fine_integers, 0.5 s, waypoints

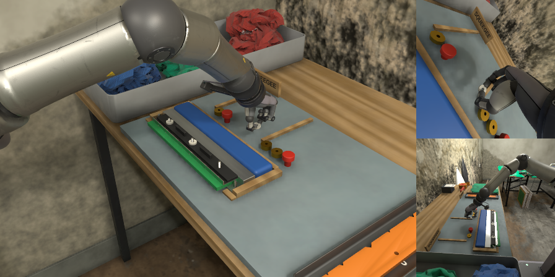R 624 -131 47, 0 -1 -100, 97 26 0, 5, tips 15 26 91, 16 49 91, 6 38 53, -9 36 47. Base. Camera 85 -756 582, 44 69 -57, 83 -55 -3
62404,-13070,4686,19149,24865,-62,488,1464,2562,9085,1573,4869,9099,565,3751,5309,-869,3587,4711,0,0,0

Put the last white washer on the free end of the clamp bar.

56369,-15461,6899,24591,19561,-80,0,1539,3230,8757,1649,4346,8893,565,3708,5334,-866,3552,4781,-13,11,-2
